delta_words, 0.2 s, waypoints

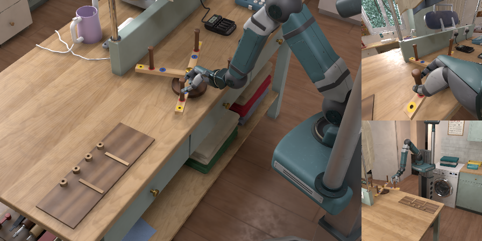R 17 1225 1397, -74 67 -7, -11 -2 99, 12, tips 15 28 124, 15 66 126, 6 43 74. Camera 1358, 0 71 71, 100 -1 0

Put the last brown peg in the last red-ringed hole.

R right 6 up 13 away 1 tipaway 0 open 4t500497500i500504500m500500500
